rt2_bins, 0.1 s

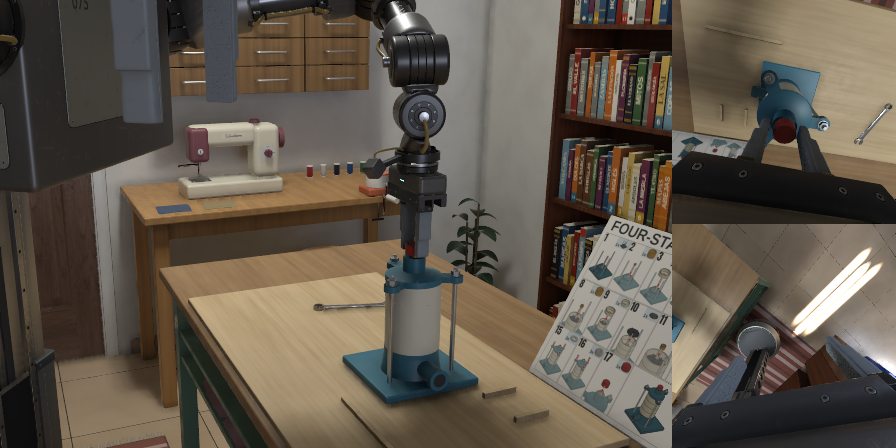R 425 -434 537, 0 0 -100, 0 -100 0, 110. L 495 259 240, 0 0 -100, -56 83 0, 38. Base. Camera 622 -879 579, -21 94 -26, 98 22 0

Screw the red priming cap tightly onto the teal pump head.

0 128 128 128 128 128 128 0 128 128 128 128 128 132 153 128 128 128
